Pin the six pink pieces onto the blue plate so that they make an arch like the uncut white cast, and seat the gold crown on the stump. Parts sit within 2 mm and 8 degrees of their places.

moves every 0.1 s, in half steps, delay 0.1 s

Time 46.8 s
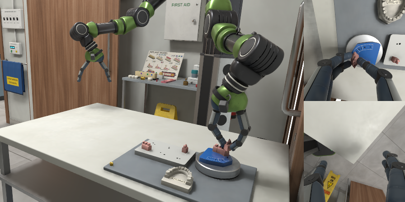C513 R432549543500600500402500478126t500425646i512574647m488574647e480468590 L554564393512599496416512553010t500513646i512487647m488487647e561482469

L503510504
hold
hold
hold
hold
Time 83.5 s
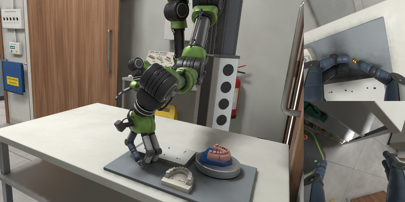C513 R471590586458587476410456499126t500425646i512574647m488574647e552543643 L497583397504599485438514577019t500518629i512483631m488483630e538525472

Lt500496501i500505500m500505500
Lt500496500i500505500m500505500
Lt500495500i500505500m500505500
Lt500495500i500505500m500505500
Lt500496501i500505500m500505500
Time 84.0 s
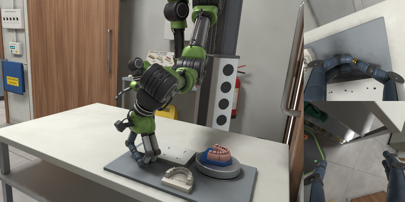C513 R471590586458587476410456499126t500425646i512574647m488574647e552543643 L497583397504599485438514577006t500513629i512489631m488489631e538525472

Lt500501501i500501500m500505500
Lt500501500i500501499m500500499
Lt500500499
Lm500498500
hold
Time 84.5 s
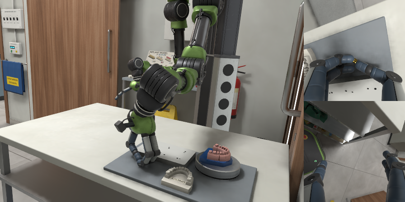C513 R471590586458587476410456499126t500425646i512574647m488574647e552543643 L497584397504599485438514577002t500510629i512491631m488493630e538525472

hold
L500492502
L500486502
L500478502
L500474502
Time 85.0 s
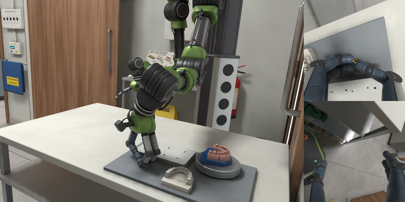C513 R471590586458587476410456499126t500425646i512574647m488574647e552543643 L497582397504599485438514577002t500510629i512491631m488492630e538525472

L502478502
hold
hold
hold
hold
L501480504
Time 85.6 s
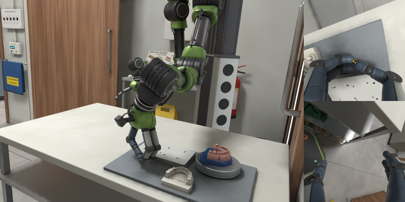C513 R471590586458587476410456499126t500425646i512574647m488574647e552543643 L497580397504599485438514577002t500510629i512491631m488492630e538525472

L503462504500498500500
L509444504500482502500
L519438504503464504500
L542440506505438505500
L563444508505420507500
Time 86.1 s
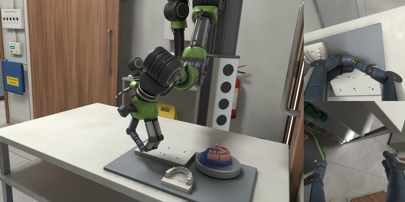C513 R471590586458587476410456499126t500425646i512574647m488574647e552543643 L500571397505599487427513567002t500510629i512491631m488492630e540527473

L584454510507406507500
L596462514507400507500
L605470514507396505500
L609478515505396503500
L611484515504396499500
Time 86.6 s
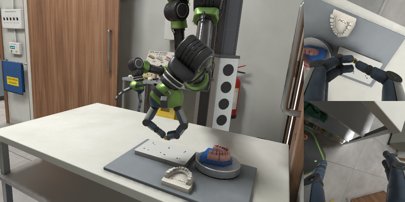C513 R471590586458587476410456499126t500425646i512574647m488574647e552543643 L516564399507600495401508515002t500510629i512491631m488492630e548532479

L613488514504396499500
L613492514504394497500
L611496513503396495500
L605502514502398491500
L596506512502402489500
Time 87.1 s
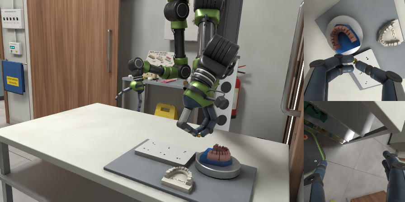C513 R471590586458587476410456499126t500425646i512574647m488574647e552543643 L537563402509600504416509447002t500510629i512491631m488492630e555537488

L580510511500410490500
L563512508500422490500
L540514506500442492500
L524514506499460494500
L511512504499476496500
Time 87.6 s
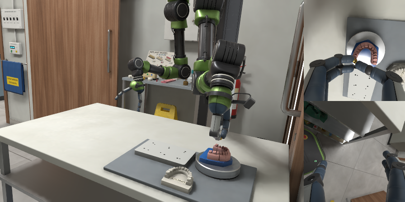C513 R471590586458587476410456499126t500425646i512574647m488574647e552543643 L551565404511599510456514411002t500510629i512491631m488492630e558539493

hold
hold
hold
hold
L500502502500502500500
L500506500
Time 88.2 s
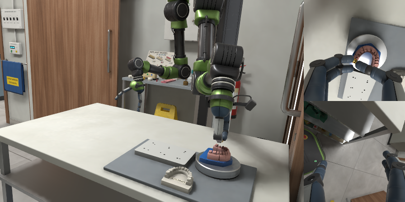C513 R471590586458587476410456499126t500425646i512574647m488574647e552543643 L552567404511599511463515408002t500510629i512491631m488492630e557540494

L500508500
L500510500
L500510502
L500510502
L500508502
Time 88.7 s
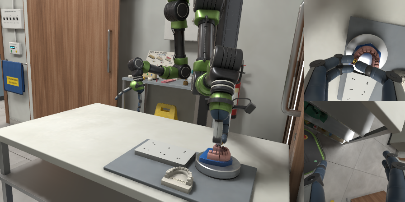C513 R471590586458587476410456499126t500425646i512574647m488574647e552543643 L552569403512599511463515408002t500510629i512491631m488492630e557540494

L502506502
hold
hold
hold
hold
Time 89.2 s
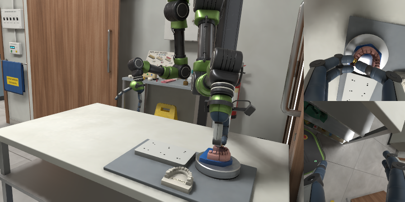C513 R471590586458587476410456499126t500425646i512574647m488574647e552543643 L552570403512599511463515408002t500510629i512491631m488493630e557540495

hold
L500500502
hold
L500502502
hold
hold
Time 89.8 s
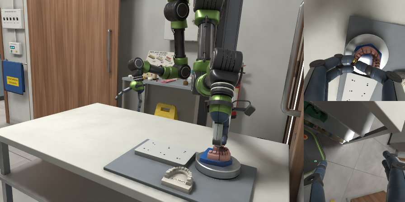C513 R471590586458587476410456499126t500425646i512574647m488574647e552543643 L552570403511599511463515408002t500510629i512491631m488493630e557540495

Lt500500501m500499501
Lt500500501
Lt500501500i500499500m500499500
Lt500502499i500497500m500498500
Lt500504499i500496500m500496500
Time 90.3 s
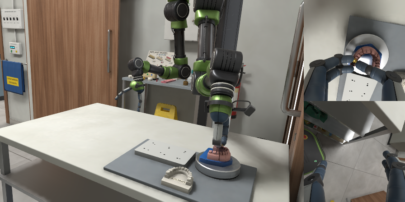C513 R471590586458587476410456499126t500425646i512574647m488574647e552543643 L552570403511599511463515408003t500511629i512490631m488492629e557540495

Lt500505500i500495500m500495501
Lt500505501i500494500m500490502
Lm500489502
L503498504t500503500m500490502
Lt500502500
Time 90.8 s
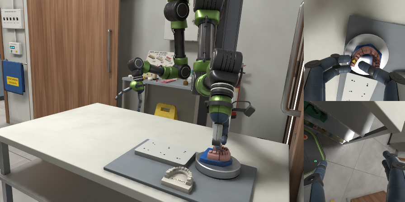C513 R471590586458587476410456499126t500425646i512574647m488574647e552543643 L551570403512599511463515408017t500517629i512483631m488483630e557540495

Lm500500501
Lm500503500
L500494502i500500499
L500482502
L501464504
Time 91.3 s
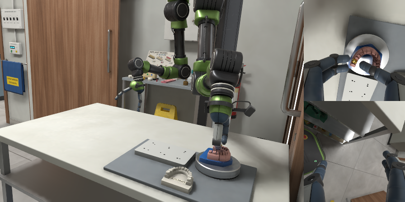C513 R471590586458587476410456499126t500425646i512574647m488574647e552543643 L552570403512599511463515408019t500519629i512483631m488482631e557540495

L502434512
L502408522
L505402534
L504416540
L505446534
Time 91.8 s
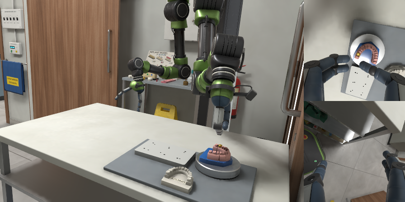C513 R471590586458587476410456499126t500425646i512574647m488574647e552543643 L552556406511599511463514408019t500519629i512483630m488482631e557539493

hold
L502488510
hold
hold
hold
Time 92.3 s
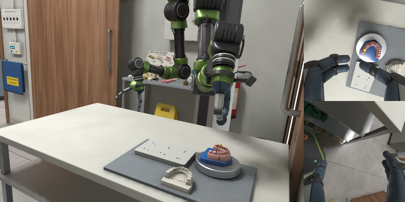C513 R471590586458587476410456499126t500425646i512574647m488574647e552543643 L552551410512599511463515408019t500519629i512483630m488482631e557539493

hold
hold
hold
hold
hold
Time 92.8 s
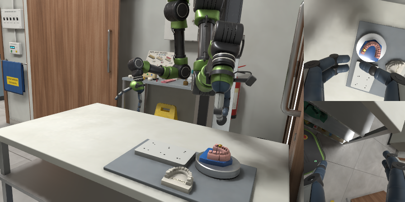C513 R471590586458587476410456499126t500425646i512574647m488574647e552543643 L552551410512599511463515408019t500519629i512483630m488482631e557539493

hold
hold
hold
hold
hold
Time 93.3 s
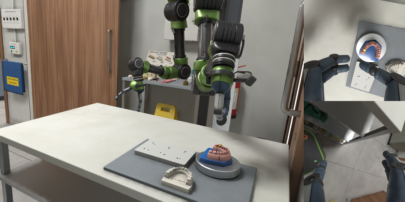C513 R471590586458587476410456499126t500425646i512574647m488574647e552543643 L552551410512599511463515408019t500519629i512483630m488482631e557539493

done
